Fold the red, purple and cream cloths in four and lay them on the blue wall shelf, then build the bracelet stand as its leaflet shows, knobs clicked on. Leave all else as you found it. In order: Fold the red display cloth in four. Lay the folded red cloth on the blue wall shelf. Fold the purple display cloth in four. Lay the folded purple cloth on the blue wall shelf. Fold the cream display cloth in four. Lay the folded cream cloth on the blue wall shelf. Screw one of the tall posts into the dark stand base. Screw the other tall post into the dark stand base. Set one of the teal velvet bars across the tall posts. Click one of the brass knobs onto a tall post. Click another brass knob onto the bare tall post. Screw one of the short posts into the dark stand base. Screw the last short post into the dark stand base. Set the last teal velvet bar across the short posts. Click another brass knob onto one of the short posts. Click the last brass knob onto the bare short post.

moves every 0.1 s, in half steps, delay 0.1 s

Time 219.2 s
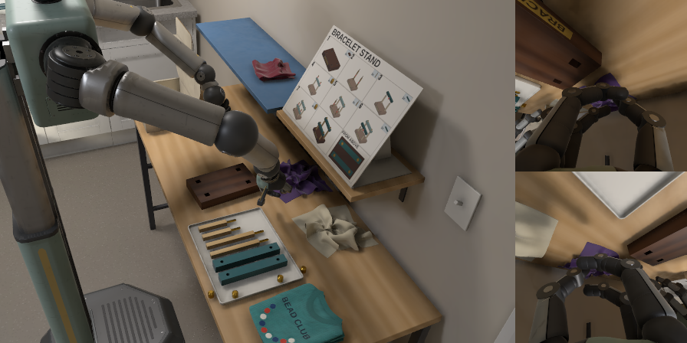C538 R521754555516582555405497532049t500474645i523480624m500541653r477480624e490639464 L496754611549585481536500593033t500526645i523522619m500476646r477510640e401650650

R540530545500488497500i500499498 L555532494i500500498r500502498
R537526548500492497500r500499498 L554528493i500500498r500502498
R531522546500494497500i500500498 L546522492i500500498r500502498
R522516538500496497500i500500498r500500498 L537516493i500500498r500502498
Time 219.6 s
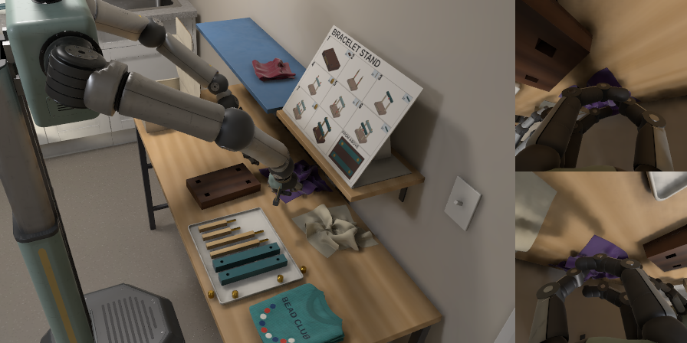C538 R530761565512582556403499523049t500474645i523479622m500541653r477479622e488646479 L508761610550585481535500594033t500526645i523522616m500476646r477512638e411655640

R515508525r500500498 L521508495i500500498
R506504514i500499498 L511504497i500500498r500501498
R500498506i500499498r500499498 L503500497i500500498r500501498
Rr500499498 Li500500498r500501498
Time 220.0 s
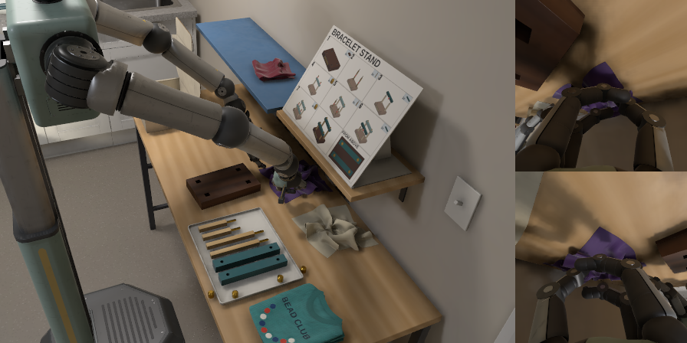C538 R533764570512582556402499522049t500474645i523479619m500541653r477479620e485651488 L513764609550585481535500594033t500526645i523522613m500476646r477514636e416657633

Ri500500498 Li500500498r500501498
R499498499r500500498 Li500500498r500501498
Ri500500498 Li500500498r500501498
Ri500500498m500502499r500500498 Li500500498r500501498
Rm500499499r500500498 Li500500498r500501498
Ri500500498 L499498499i500500498r500501498
Ri500499498m500497500r500500498 Li500500498r500501498
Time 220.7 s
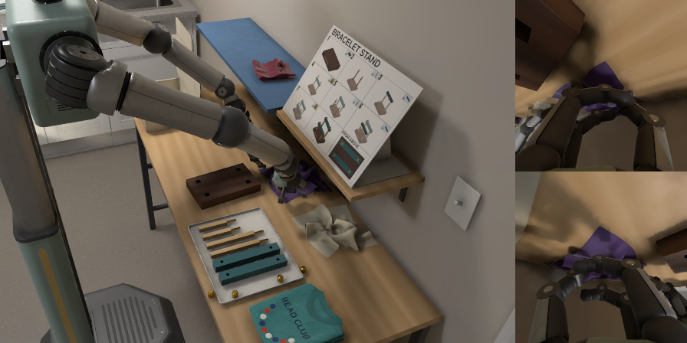C538 R533764571512582556402499522049t500474645i523478615m500540652r477478615e485651489 L513764609550585481535500594033t500526645i523522609m500476646r477517631e416657633

Ri500499498m500497500r500500498 Li500500498r500501498
Ri500500498 Li500500498r500501498
Ri500500498r500499498 Li500500498r500501498
Ri500500498m500498499r500499498 Li500500498r500501498
Ri500500498 Li500500498r500501498
Ri500500498r500500498 Li500500498r500501498
Ri500500498m500498499 Li500500498r500501498
Ri500500498m500498499r500500498 Li500500498r500501498
Ri500500498m500497499r500500498 Li500500498r500501498
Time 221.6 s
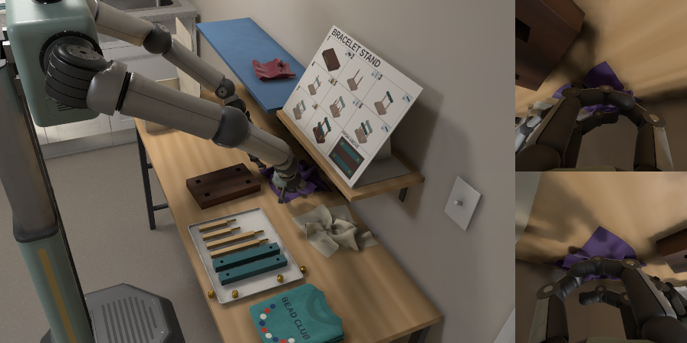C538 R533764570512582556402499522043t500474645i523477610m500535651r477477611e485651489 L513764609550585481535500594033t500526645i523522604m500476646r477519626e416658632

Ri500500498m500497499 Li500500498r500501498
Rt500502499i500500498r500500498 L497498500i500500498r500501498
R497500497500498500500t500501499i500500498m500497499 L497500500i500500498r500501498
R497504497t500500499i500500498r500500498 L497504500i500500498r500501498
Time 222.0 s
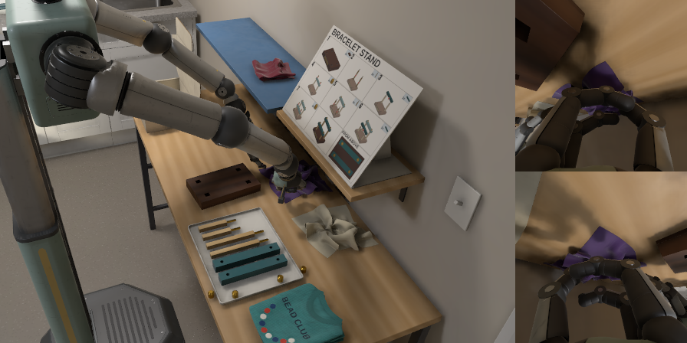C538 R533764570512582556402499522038t500476644i523477607m500532650r477477608e485651489 L513764609550585481535500594032t500526645i523522601m500476646r477520624e416658632

R496506496500498500500t500498499i500500498m500498499 L499506499499502501500i500500498r500501498
R493508496500496500500i500500498m500498499r500500498 L499508499499504501500t500498499i500500498r500501498
R494510495i500500498m500498499 L500510497499504501500t500498499i500500498r500500498
R496512496500496500500t500500499i500500498m500498499r500500498 L499512499500504500500t500500499r500500498
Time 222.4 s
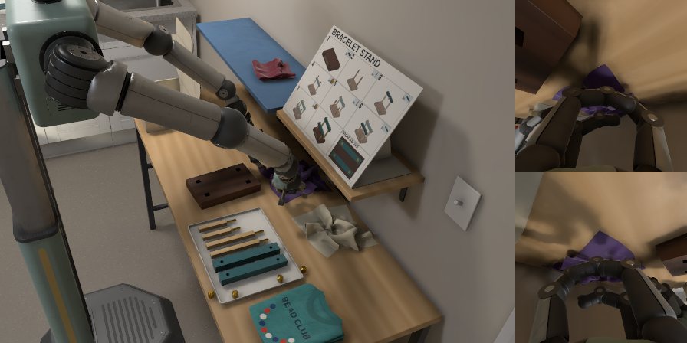C538 R533766570511582556402499520036t500475643i523477605m500529649r477477606e484652490 L514766609549585480537501593031t500524643i523522599m500476646r477521621e417658631

R497510494i500500498m500498499 L499510499499504499500r500500498
R494510495500496500500t500501499i500500498m500498499r500500498 L499510499497504500500t500501499i500500499r500501498
R494510495t500501499i500500498m500498499 L499510499499504501500r500501498
R494508497501498501500t500502499i500500498m500498499r500500498 L499508499r500501498
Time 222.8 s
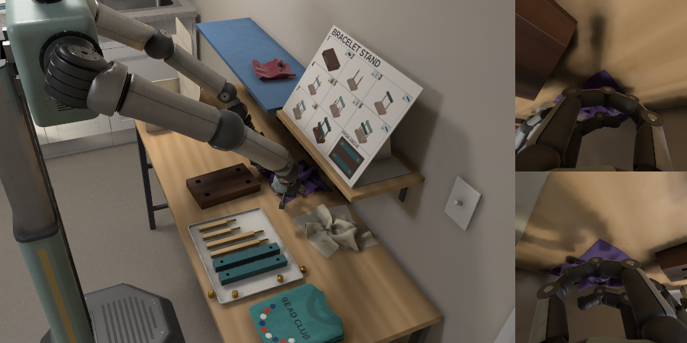C538 R532769569509582556401499517033t500475642i523477602m500526647r477477604e482655491 L514769609548585477540502592031t500524642i523522598m500476646r477521619e419660627

R496506496500498500500 L499506499500502500500t500500499r500500498
R496504496500498500500t500502499i500500498r500500498 L497504500t500499499r500500498
L497502500500502500500r500500498
R496498499i500500498r500500498 Lt500498499r500500498
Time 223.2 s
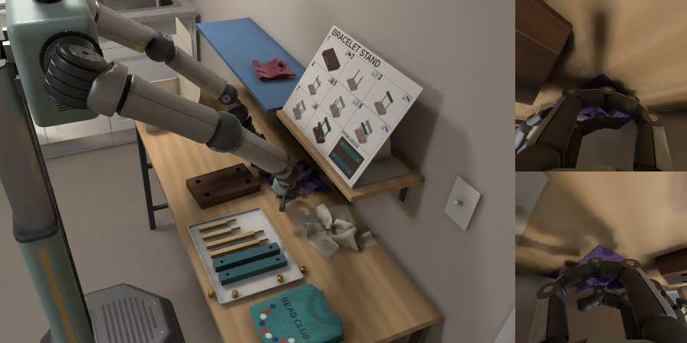C538 R532771568508582557401499516030t500477641i523478600m500525647r477477602e481657493 L514771609547585476541503591031t500524641i523522598m500476646r477522616e420661625

Rt500502499 Lr500500498
Ri500500498 Lr500500498
Rr500500498 Lt500499499r500500498
Ri500501498 Lt500499499r500500498
Rt500501499 Lt500499499r500500498
Rr500501499 Lt500498499r500500498
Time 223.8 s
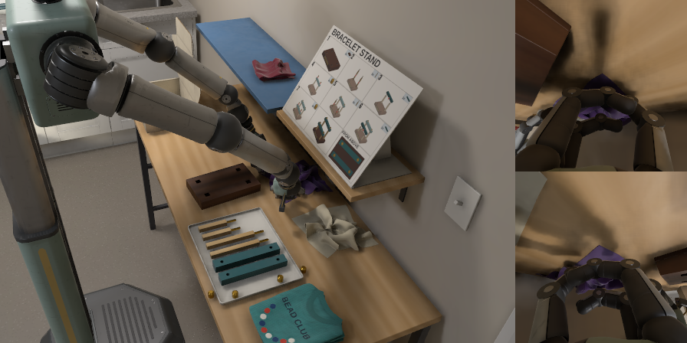C538 R532771569508582557401499516028t500479639i523478597m500525647r477478599e481657493 L514771609547585476542503591028t500521640i523522598m500476646r477522611e420661624

Rt500501499 Lr500500498
Rt500501499r500501498 Lt500498499r500500498
Rt500501499 Lr500500498
Rt500501499 Lt500499499r500500498
R496496499t500501499 Lt500499499r500500498
Rt500502499 Lt500499499r500500498
Lt500499499r500500498
Lt500499499r500500498
Rt500501499 Lt500499499r500500498
Rt500501499 Lt500500499r500500498
Lr500500498
Rt500501499 Lt500500499r500500498
Lr500500498
Lr500500498
Lr500500498
Lr500500498
Lr500500498
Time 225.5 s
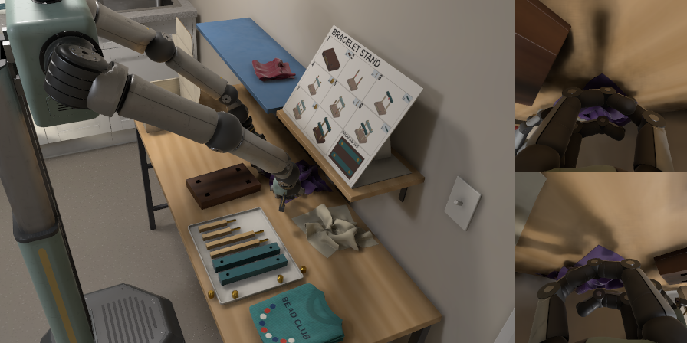C538 R532771569508582557401499516023t500484636i523479597m500525647r477479597e481657492 L514771609547585476542503591024t500518636i523522598m500476646r477522601e420661624

Lr500500498
Lr500500498
Lr500500498
Lr500500498
Lr500500498
Lt500505500i500498505r500498505
Lr500498505
Li500498505r500498505
Li500498504r500498504
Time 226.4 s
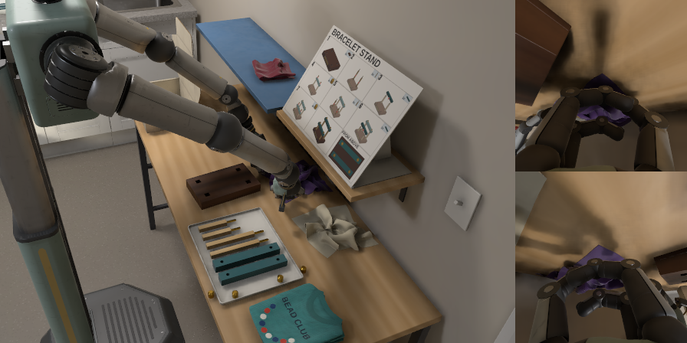C538 R532771569508582557401499516023t500484636i523479597m500525647r477479597e481657492 L514771609547585476542503591028t500521636i523520602m500476646r477521602e420661624

Li500499504r500499504
Lr500499503
Li500500503r500499503
hold
Li500500503r500500502
Lr500500502
Li500500503r500500502
Lr500500502
Li500499503r500500502
Lr500500502
Li500499502r500500502
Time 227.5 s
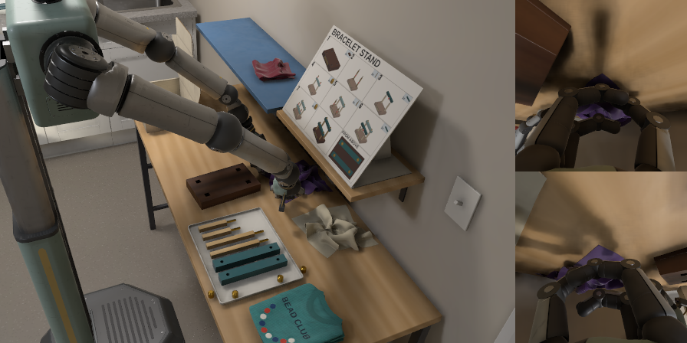C538 R532771569508582557401499516023t500484636i523479597m500525647r477479597e481657492 L514771609547585476542503591029t500522636i523519612m500476646r477519611e420661624

Li500500502r500500502
Li500500502r500500502
Li500500502r500500502
Li500500502r500500502
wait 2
Lt500500501
Lt500502502
Rt500494502i500502504r500502504 Lt500503503
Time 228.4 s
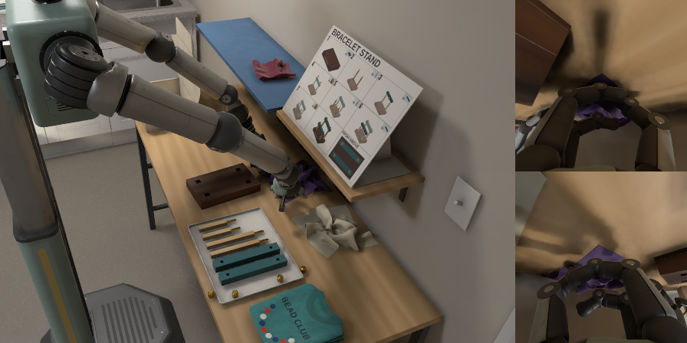C538 R532771569508582557401499516023t500484636i523479597m500525647r477479597e481657492 L514771609547585476542503591030t500523638i523518615m500476646r477518615e420661624

hold
Rt500494502i500502504r500502504 Lt500502503
Rt500495501i500501503r500501503 Lt500503502
Rt500495500 Lt500503502
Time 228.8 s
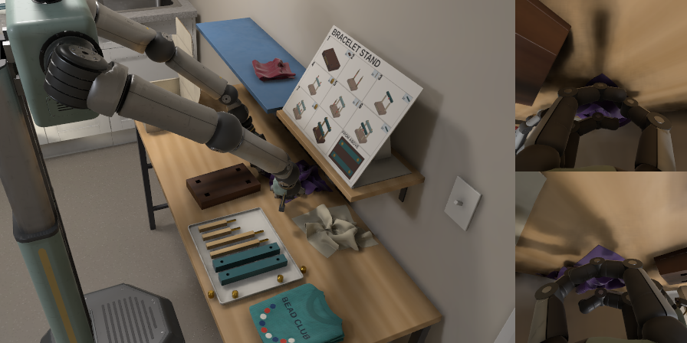C538 R532771569508582557401499516028t500479637i523480600m500525647r477480601e481657492 L514771609547585476542503591033t500526641i523518615m500476646r477518615e420661624

Rt500496500i500500502r500500502 Lt500504502
Rt500496500i500500502r500500502 Lt500504502
Rt500496500 Lt500504502
Rt500495500i500500502r500500502
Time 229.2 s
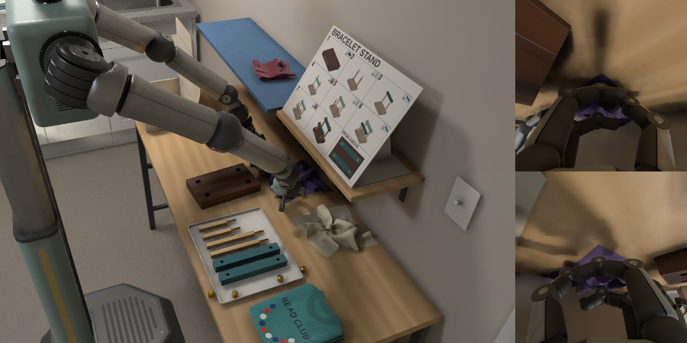C538 R532771569508582557401499516033t500474638i523481603m500525647r477480604e481657492 L514771609547585476542503591038t500531644i523518615m500476646r477518615e420661624

hold
Rt500497500i500500502r500500502
hold
Ri500500502r500500502
hold
Ri500500502r500500502
Rr500500502
Ri500500502
Rr500500502
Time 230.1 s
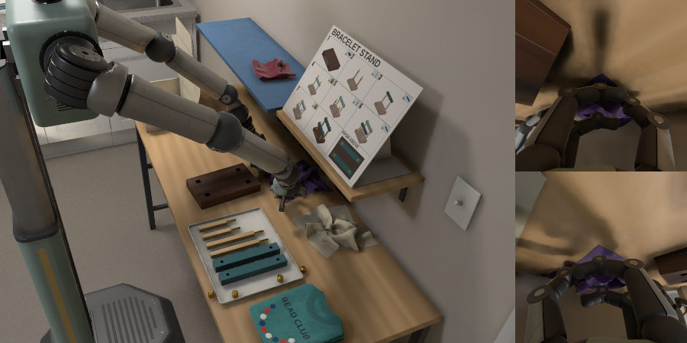C538 R532771569508582557401499516038t500469638i523480609m500525647r477480609e481657492 L514771609547585476542503591040t500533645i523518615m500476646r477518615e420661624

Ri500500502
Rr500500502
Ri500500502r500500502
hold
Ri500500502r500500501
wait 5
Rt500508499
hold
Rt500508499
Rt500506499
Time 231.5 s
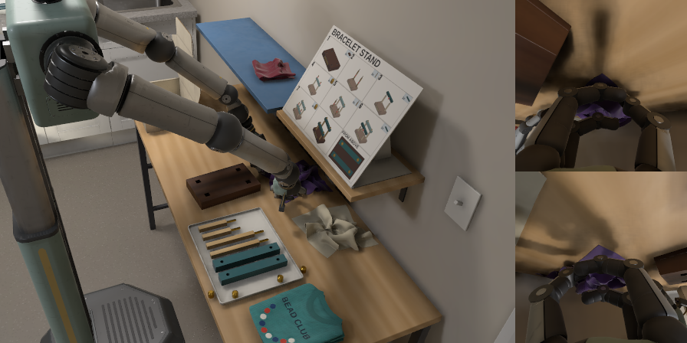C538 R532771569508582557401499516034t500473637i523480612m500525647r477480612e481657492 L514771609547585476542503591040t500533645i523518615m500476646r477518615e420661624

hold
hold
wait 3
L497496497
hold
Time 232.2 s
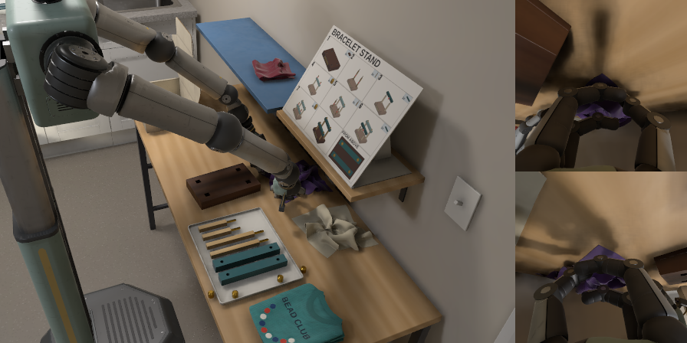C538 R532771569508582557401499516028t500479636i523480612m500525647r477480612e481657492 L514771609547585476542503591040t500533645i523518615m500476646r477518615e420661624

R497498500 L497498494
R497500500 L498500493
R496502502 L498500493
R497500503 L497500494
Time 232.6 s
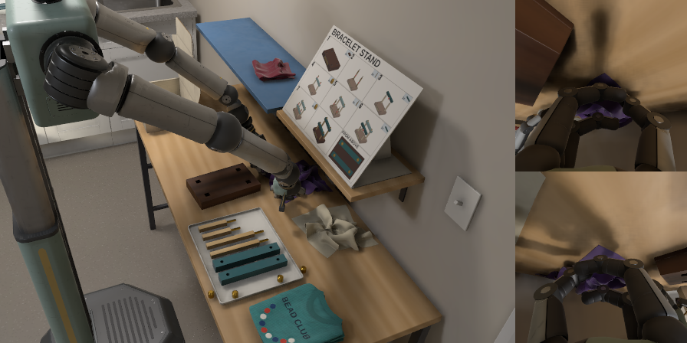C538 R532771569508582557401498516028t500479636i523480612m500525647r477480612e480657493 L514771608547585476542503591040t500533645i523518615m500476646r477518615e420661623

L498498496
R497498500 L497498497
hold
hold
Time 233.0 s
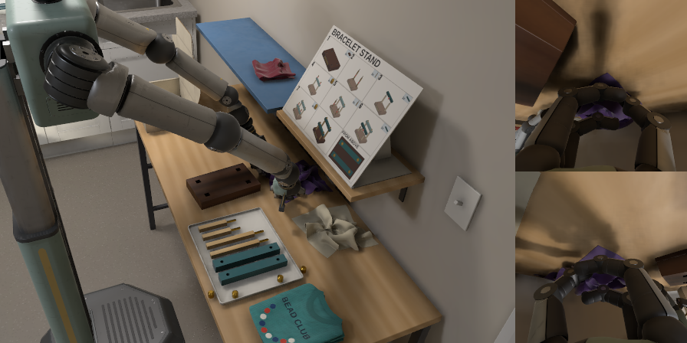C538 R532772569508582557401499516028t500479636i523480612m500525647r477480612e480658494 L515771607547585476542503591040t500533645i523518615m500476646r477518615e421662623

hold
hold
Rt500499500i500501503r500501503
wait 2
Rt500499500i500501503r500501503
hold
Ri500501502r500501502
Rt500498501
Rt500497503
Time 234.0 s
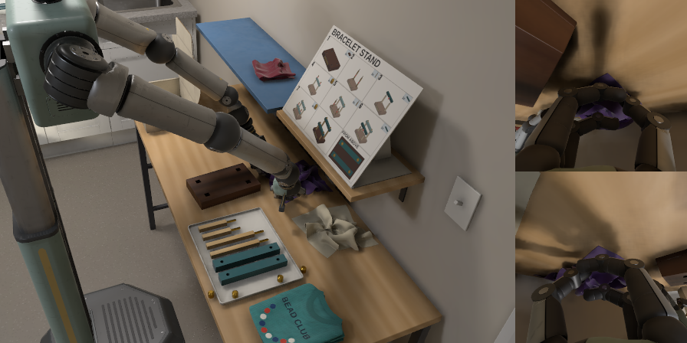C538 R532772569508582557401499516030t500477638i523482617m500525647r477482616e479658494 L515771607547585476542503591040t500533645i523518615m500476646r477518615e421662623

Rt500498503r500500501
Rt500498503
Rt500497502
Rt500497502
Rt500496502
Rt500496502
Rt500496502 L497498497
L497500497
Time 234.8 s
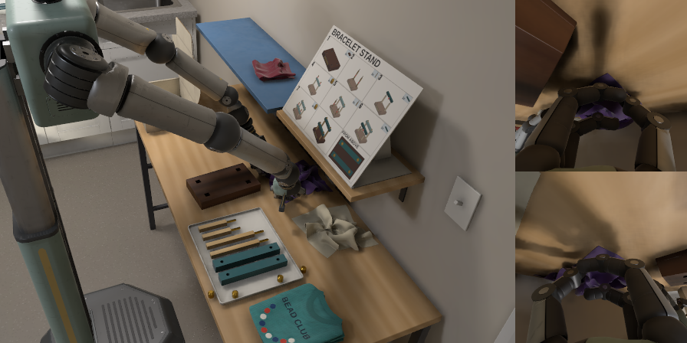C538 R532772569508582557401499516037t500470643i523482617m500525647r477482618e479658494 L515771607547585476542503591040t500533645i523518615m500476646r477518615e421662623

Rt500498501
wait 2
Lt500499501
L497500500t500498501
hold
L497502497
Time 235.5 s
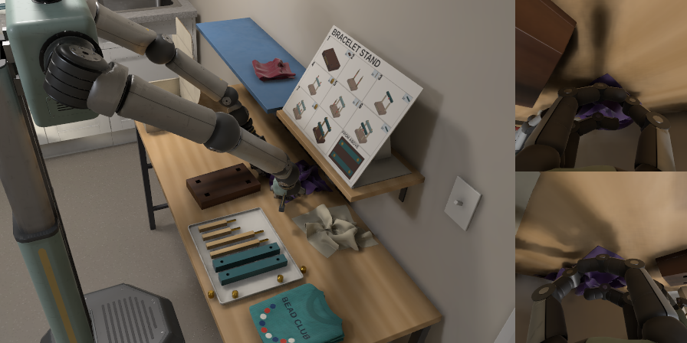C538 R532772569508582557401499516040t500468645i523482617m500525647r477482618e479658494 L515772608547585476541502591039t500532645i523518615m500476646r477518615e421662622

L496502496
Lt500502499
Lt500503499
Lt500504499
hold
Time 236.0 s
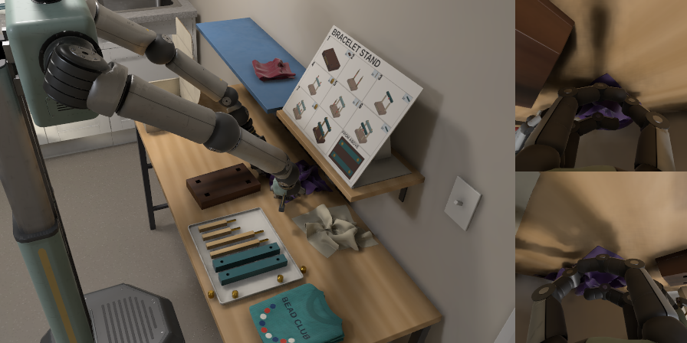C538 R532772569508582557401499516040t500468645i523482617m500525647r477482618e479658495 L515772608547585476541502591039t500532644i523518615m500476646r477518615e421662622

R497496497
R497498497 Lt500502501
R497500497 Lt500501502
R496500496 Lt500499502
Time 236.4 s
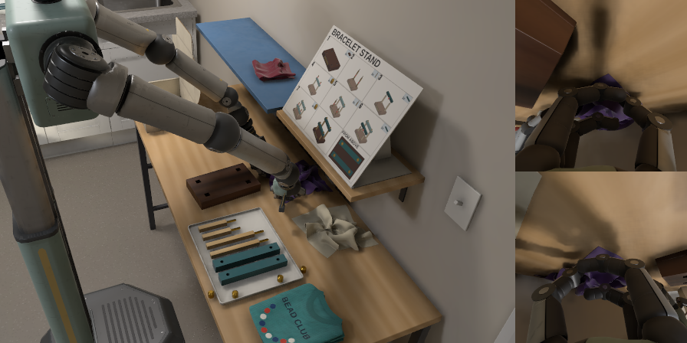C538 R532772569508582557401499516040t500468645i523482617m500525647r477482618e479658494 L515772607547585476542502591040t500533644i523518615m500476646r477518615e421662622

Lt500498502
Lt500498502
hold
hold
Lt500502499
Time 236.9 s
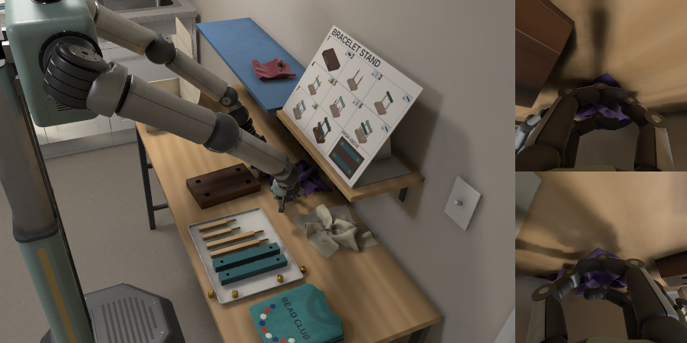C538 R531772569508582557401499516040t500468645i523482617m500525647r477482618e479659494 L515772608548585477541502591038t500531646i523518615m500476646r477518615e421662622

R497500500 Lt500504498
hold
R496500499 Lt500504498
hold
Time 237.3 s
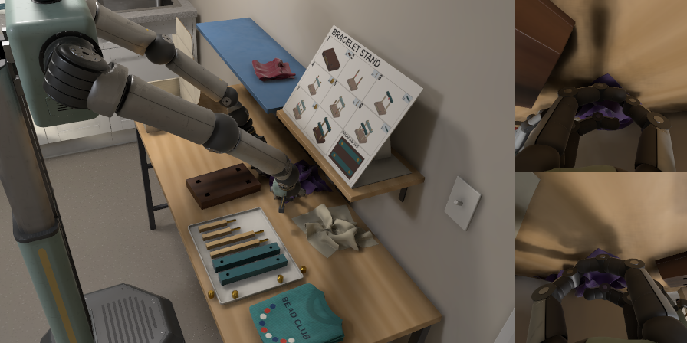C538 R531772569508582557401499516040t500468645i523482617m500525647r477482618e479659495 L515772607547585476541502591039t500532644i523518615m500476646r477518615e421662622

Lt500503500
Lt500501501
Lt500499502
Lt500498502
Lt500498502
Lt500498502
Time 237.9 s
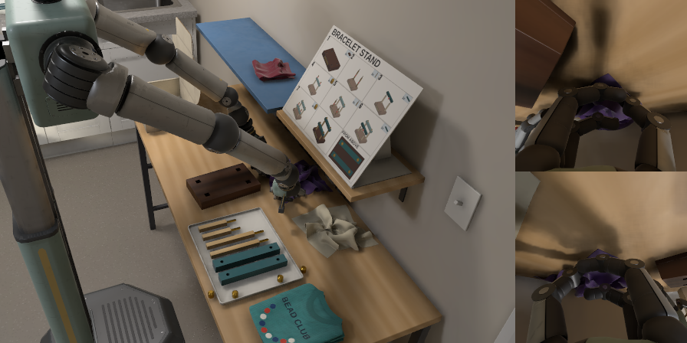C538 R531773569508582557401499516040t500468645i523482617m500525647r477482618e479659495 L515772607547585476542502591039t500532644i523518615m500476646r477518615e421662622

R499500499 Lt500498502
Lt500499501
R496500499 Lt500501500
Lt500503499
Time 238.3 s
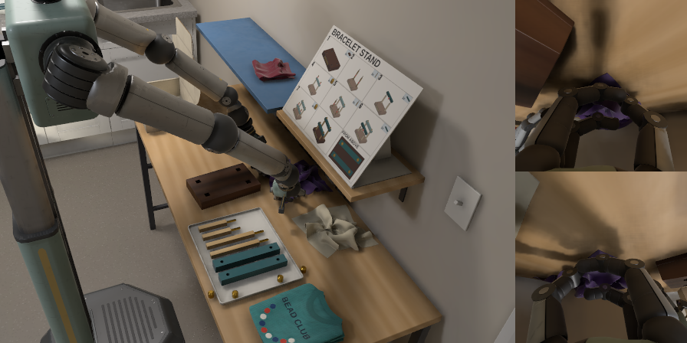C538 R531773569508582557401499516040t500468645i523482617m500525647r477482618e478660495 L515772608548585477541502591038t500531646i523518615m500476646r477518615e421662622

Lt500504498
R499496499
Lt500504498
Lt500503499
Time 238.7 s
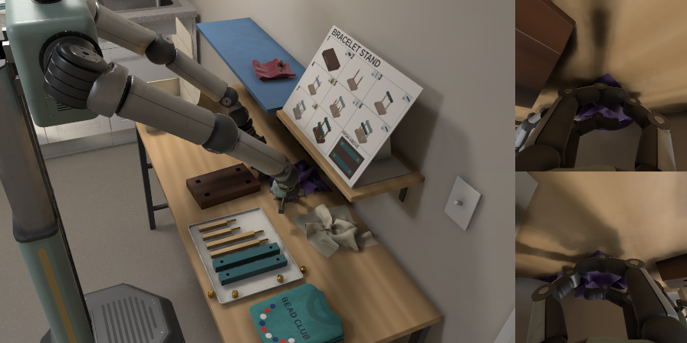C538 R531773569508582557401499516040t500468645i523482617m500525647r477482618e478660495 L515772607547585476542502591040t500533644i523518615m500476646r477518615e421662622

R496498499 Lt500502501
R497500497 Lt500500502
Lt500498502
Lt500498502
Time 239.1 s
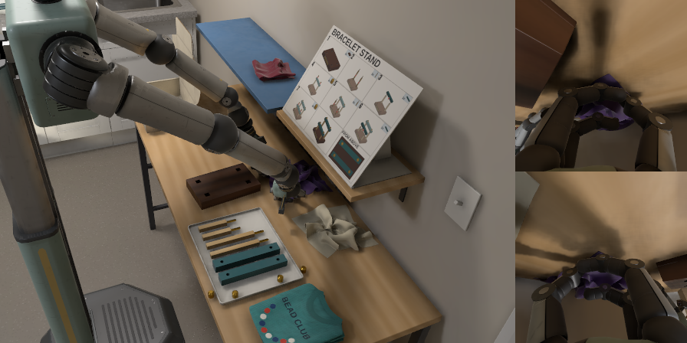C538 R531774569508582557401499516040t500468645i523482617m500525647r477482618e478660495 L515772607547585476542502591040t500533644i523518615m500476646r477518615e421662622

Lt500498502
Lt500498502
hold
Lt500500501
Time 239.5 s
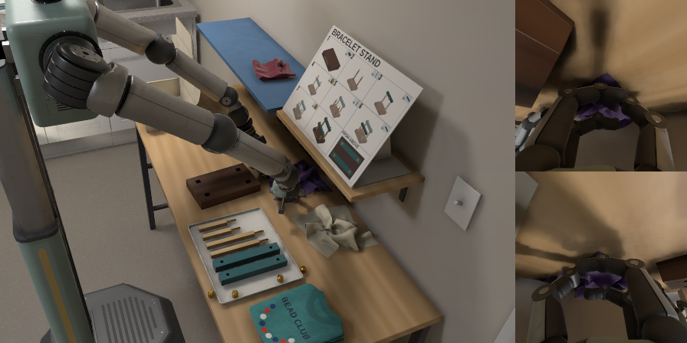C538 R531774569508582557401499516040t500468645i523482617m500525647r477482618e478660496 L515772608548585477541502591038t500531646i523518615m500476646r477518615e421662622

R497498500 Lt500502500
R497500500 Lt500504498
hold
R497500497m500499500 Lt500504498
hold
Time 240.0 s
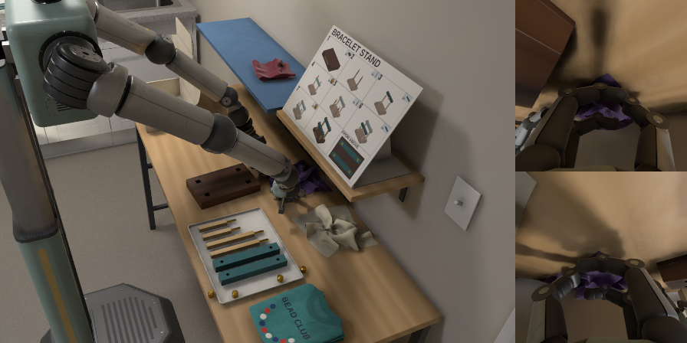C538 R531774569508582557401499516039t500468645i523482617m500525647r477482618e477661496 L515772607547585476541502591039t500532644i523518615m500476646r477518615e421662622

Rm500498500
Rt500499501 Lt500500501
Rm500497500 Lt500498502
hold
Rm500499500 Lt500498502
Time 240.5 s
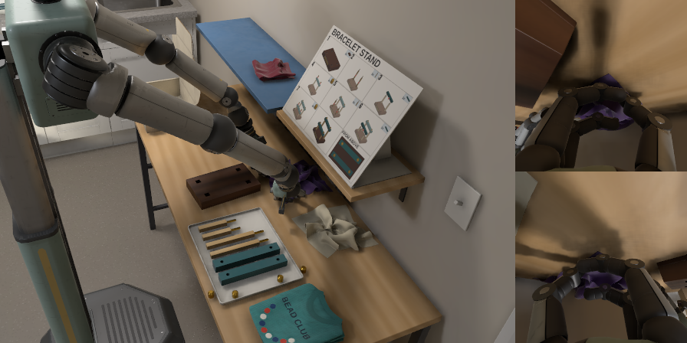C538 R532774569508582557401499516037t500468645i523482617m500523647r477482618e477661496 L515772607547585476542502591040t500533644i523518615m500476646r477518615e421662621

R496502496t500498500m500501500 Lt500497502
R494504497
Rt500497500m500502500 Lt500499501
Rt500496500m500504501 Lt500501500
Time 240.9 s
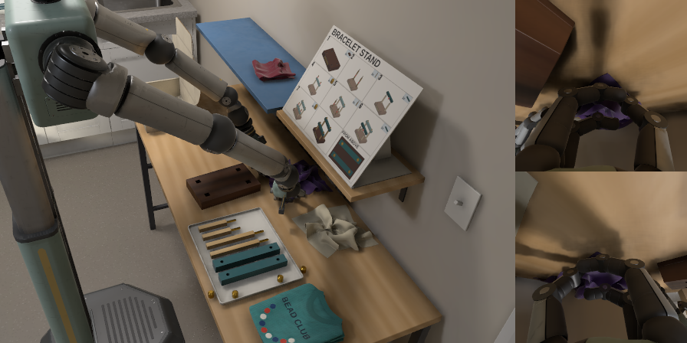C538 R532774569509582557401499516037t500468645i523482617m500523646r477482618e477661496 L515772608548585477541502591038t500531646i523518615m500476646r477518615e421662622

Rm500505501 Lt500502498
Lt500504498
Rm500506501 Lt500504498
Rt500498501
L496502499500498500500
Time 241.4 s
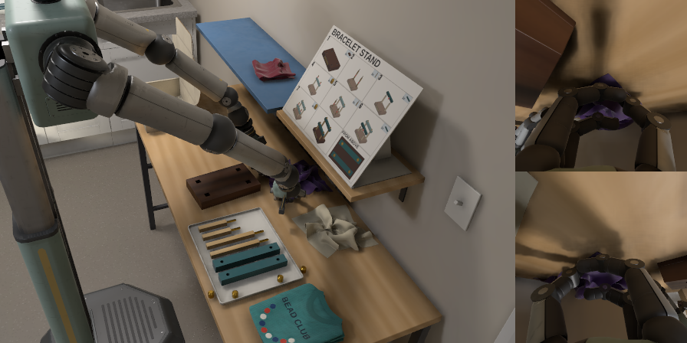C538 R532774569508582557401499516039t500467644i523482617m500524646r477482618e477661497 L515772607547585476542502591040t500533644i523518615m500476646r477518615e421662621

L497502500503496500500t500500501
L497502500504496498500t500499502
R494504497 L496502499506496497500t500498502
Lt500498503
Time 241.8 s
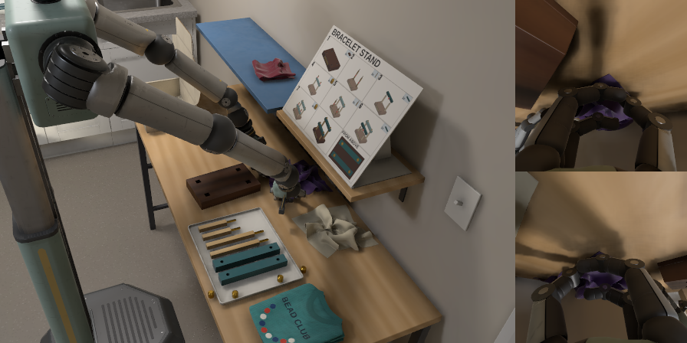C538 R532774569508582557401499516041t500467645i523482617m500526646r477482618e477661496 L515772607548585479540500592040t500533644i523518615m500475646r477518615e421662622

L497502500t500497502m500500501
Lm500501501
Lt500499500m500500501
Rt500500501m500498500 Lt500500498m500501500
Rt500501500m500496501 Lt500502497
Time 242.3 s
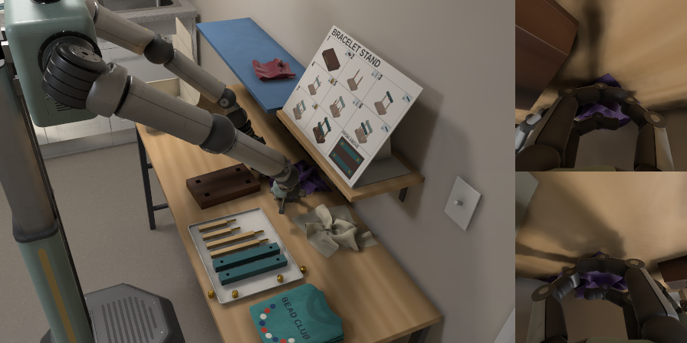C538 R532774569509582557401499516041t500467645i523482617m500526646r477482618e477661497 L515772607550585481539498592038t500531646i523518615m500475647r477518615e420662623

Rm500495501 Lt500504496
Rt500502500m500494501 Lt500503498
Rt500502499m500494500 Lt500501500m500499500
Lt500500502m500498501
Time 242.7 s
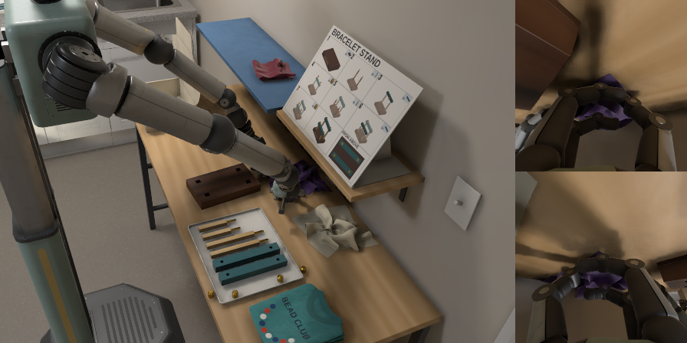C538 R532774569508582557401499516039t500467645i523482617m500524647r477482618e477661497 L515772607549585480539499592039t500533643i523518615m500477646r477518615e420663623

Lt500499502m500497501
Rt500498501m500502499 Lt500494501m500498501
Rt500498501m500504499 Lt500491502
Rt500497501m500505499 Lt500485499m500506501
Rt500495501m500506499 Lt500484498m500508500
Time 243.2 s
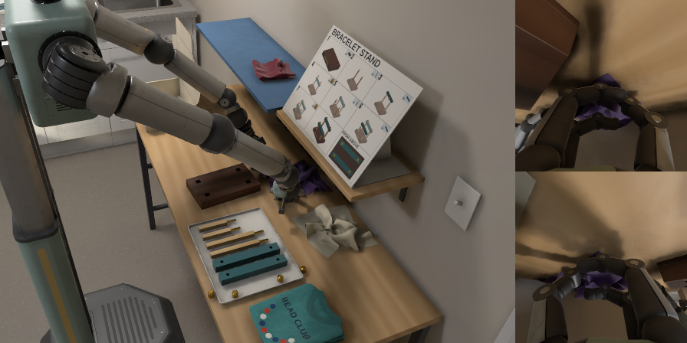C538 R532774569508582557401499516037t500470644i523482617m500525646r477482618e477661497 L515772607550585480539499592036t500529646i523518615m500475647r477518615e420662623

Rt500493501m500501500 Lt500483497m500507500
Rt500492502m500498501 Lt500484496
Rt500490502 Lt500485496
Rt500490502m500496501 Lt500486496
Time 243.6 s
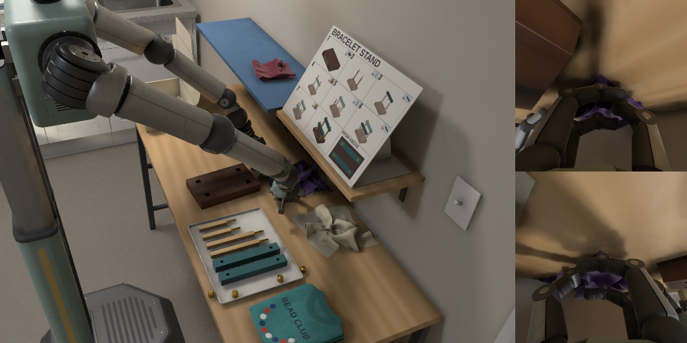C538 R531774569508582557401499516041t500468645i523482617m500527646r477482618e477661497 L515772607549585480539499592013t500511642i523518615m500480647r477518615e420663623

Rm500495501
Rt500494501m500494501
Rt500498500m500494500
Rt500502499
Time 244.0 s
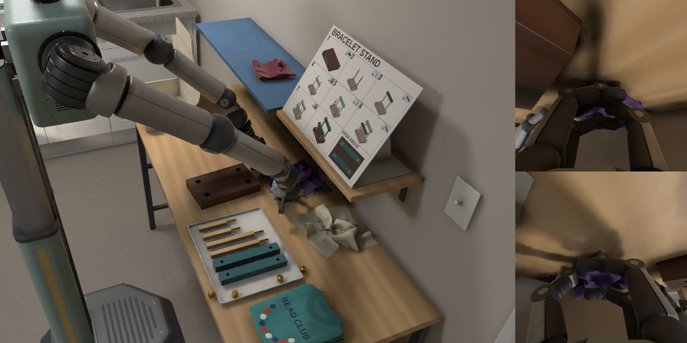C538 R531774569508582557401499516043t500463646i523482617m500524647r477482618e477661497 L515772607549585480539499592001t500499639i523518615m500480647r477518615e420663623

Rt500507498m500496498 Lt500498498
Lt500498497
Lt500499498
Rt500502501m500505501 Lt500499498
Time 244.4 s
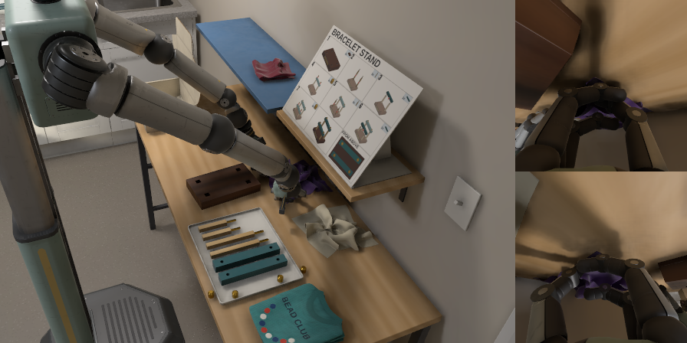C538 R532774569508582557401499516035t500467644i523482617m500520646r477482618e477661497 L515772607549585480539499592000t500498637i523518615m500481647r477518615e420662623

Rt500500501m500495501 Lt500499498
Rt500502501m500489497 Lt500499498
Rt500510502m500489496 Lt500499498
Rt500516498 Lt500498497
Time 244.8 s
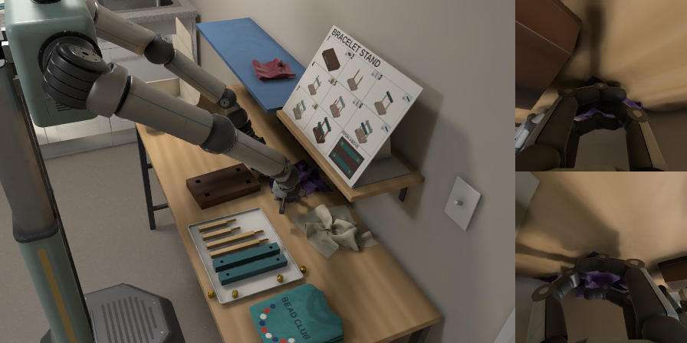C538 R532774569509582557401499516029t500467645i523482617m500514645r477482618e477661497 L515772607549585480539499592000t500497635i523518615m500481647r477518615e420662623

Rm500497498
hold
hold
hold
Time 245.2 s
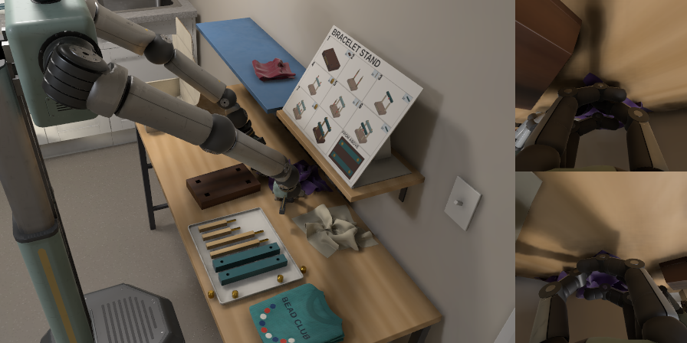C538 R532774569509582557401500516012t500479644i523482617m500510642r477482618e477661497 L515772607549585480539499592000t500495632i523518615m500481647r477518615e420662623

hold
Rt500502500 Lt500498498
Lt500499498
hold
Lt500499498
